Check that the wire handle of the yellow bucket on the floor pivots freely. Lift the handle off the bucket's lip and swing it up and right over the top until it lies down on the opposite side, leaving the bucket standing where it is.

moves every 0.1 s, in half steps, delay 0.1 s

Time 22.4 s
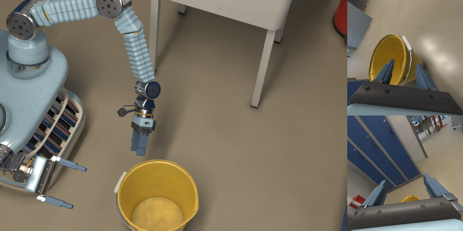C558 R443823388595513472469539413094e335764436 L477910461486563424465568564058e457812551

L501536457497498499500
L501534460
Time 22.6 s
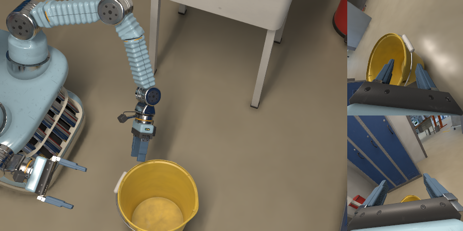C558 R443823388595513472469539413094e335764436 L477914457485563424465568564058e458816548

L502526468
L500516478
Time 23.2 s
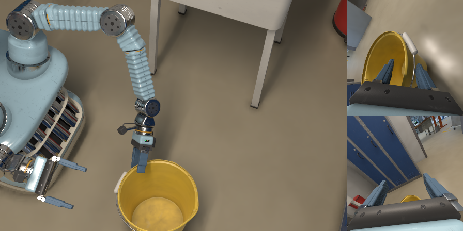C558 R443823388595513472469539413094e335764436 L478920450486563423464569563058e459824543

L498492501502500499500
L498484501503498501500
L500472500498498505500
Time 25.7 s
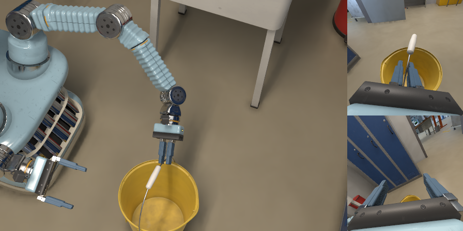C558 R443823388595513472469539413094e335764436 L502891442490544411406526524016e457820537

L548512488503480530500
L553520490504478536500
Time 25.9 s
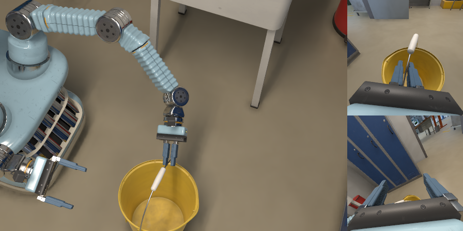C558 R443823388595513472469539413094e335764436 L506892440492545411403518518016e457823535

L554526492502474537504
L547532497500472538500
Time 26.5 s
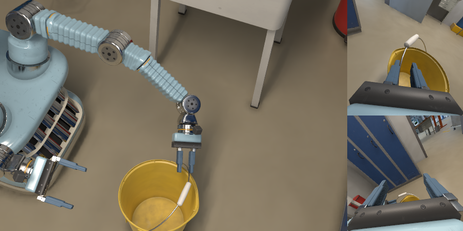C558 R443823388595513472469539413094e335764436 L520901438497545411402481493031e457842527

L513530505503472530510
L508528503504474527500
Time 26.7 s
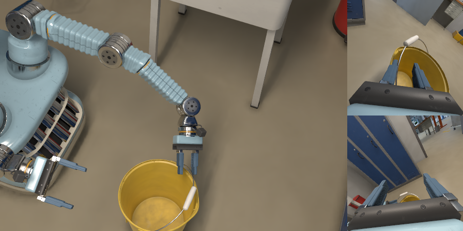C558 R443823388595513472469539413094e335764436 L522905439501547412406470483041e457845526

L505528502505474524508
L505528502505476520500
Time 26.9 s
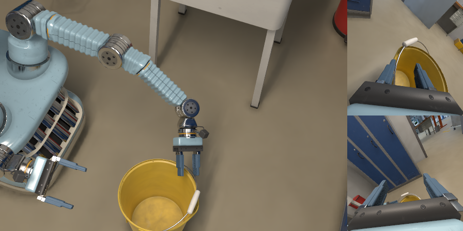C558 R443823388595513472469539413094e335764436 L523908439504548412411462475051e457845526

L505530502505478520500
L503530501504480518500
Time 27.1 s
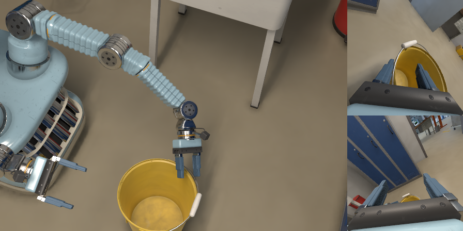C558 R443823388595513472469539413094e335764436 L523911439508550414417456466059e457845526

L503526501503482516500
L503522501504486513500
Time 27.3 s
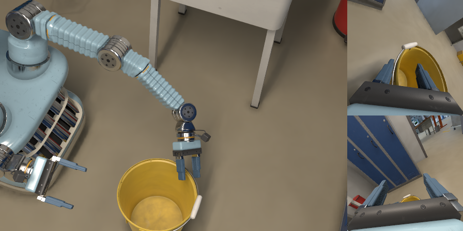C558 R443823388595513472469539413094e335764436 L524914439511552415422451460059e456846525

L502520499503490512500
L500516500
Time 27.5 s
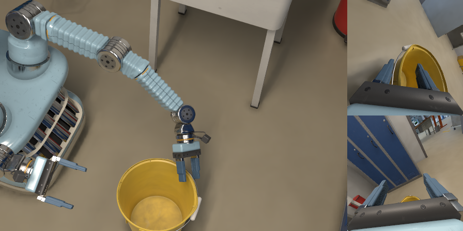C558 R443823388595513472469539413094e335764436 L524917439513554417427448455059e456847524

L499514503
L500508504500498500500
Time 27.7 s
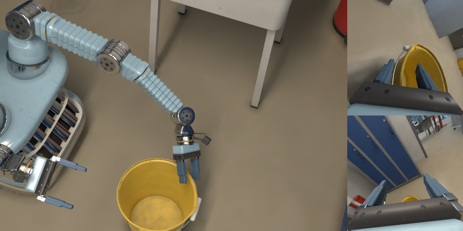C558 R443823388595513472469539413094e335764436 L524919439513555418430446453059e456849523

hold
hold
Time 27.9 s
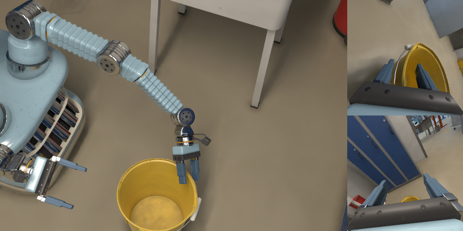C558 R443823388595513472469539413094e335764436 L524921439513555418430446453059e456850523

hold
L499490507
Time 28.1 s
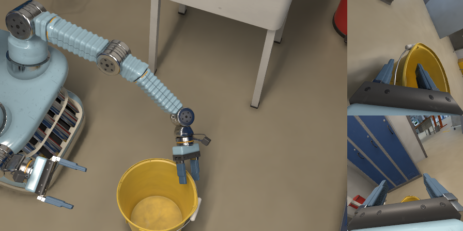C558 R443823388595513472469539413094e335764436 L524921439513555418430446453059e456850523

L499482516500502500500
L499472530
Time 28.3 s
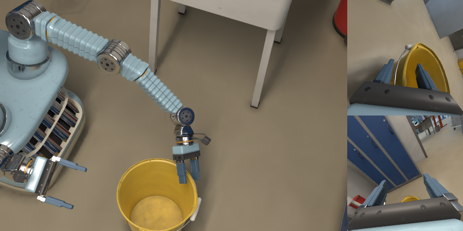C558 R443823388595513472469539413094e335764436 L525920440513555418430446453059e456849524

L498464537500502500507
L499442538
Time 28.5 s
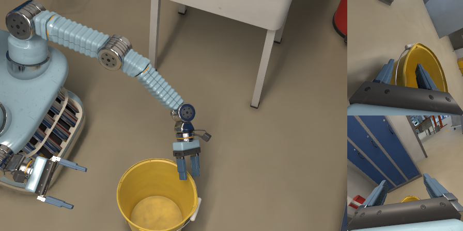C558 R443823388595513472469539413094e335764436 L525918443513555418430446453059e457846526

L498422537500500500520e501416524
L498402523
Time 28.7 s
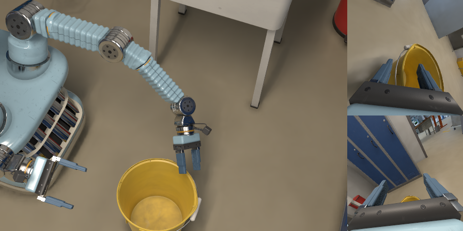C558 R443823388595513472469539413094e335764436 L525912447513555418430446453073e458839529

L498394510500500500514
L498392501
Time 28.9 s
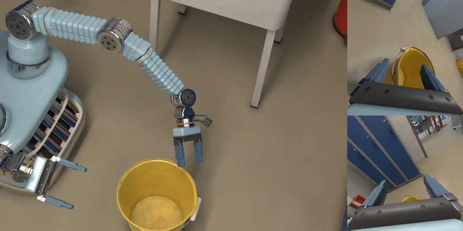C558 R443823388595513472469539413094e335764436 L524902449513555418430446453092e457830531

L500404500
L499426498
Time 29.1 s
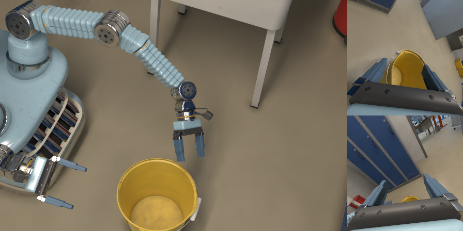C558 R443823388595513472469539413094e335764436 L524892449513555418430447453094e456822532

L498448501
L498470501
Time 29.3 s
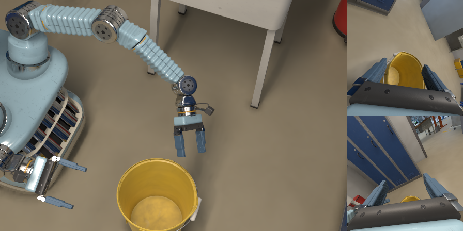C558 R443823388595513472469539413094e335764436 L524885449513555418430447453094e454817532

hold
hold
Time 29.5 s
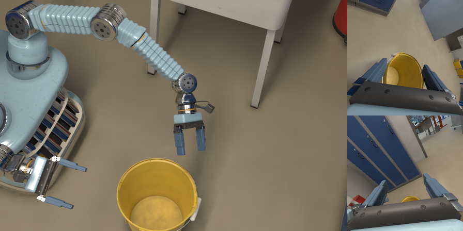C558 R443823388595513472469539413094e335764436 L524883449513555418430447453094e454815532

hold
hold
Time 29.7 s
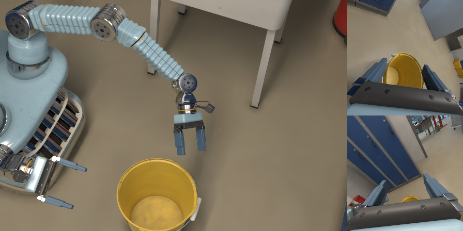C558 R443823388595513472469539413094e335764436 L524883449513555418430446453094e453815532

hold
hold
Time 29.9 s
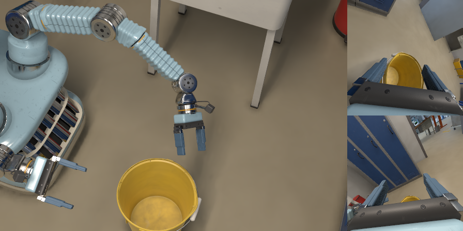C558 R443823388595513472469539413094e335764436 L524883449513555418430446453094e454815532

hold
hold
